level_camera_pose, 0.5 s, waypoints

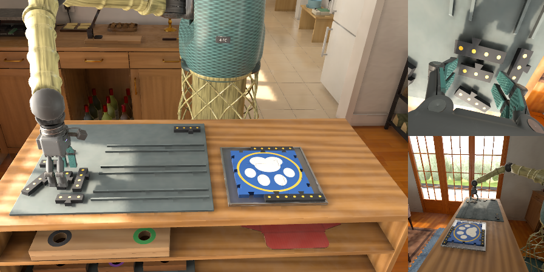R -405 684 857, 0 100 0, 1 0 -100, 82. Base. Camera 725, 1 53 85, 100 -2 0
R399671464500600500501500400082 B500500500

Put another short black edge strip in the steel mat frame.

R399674464500600500501500400082
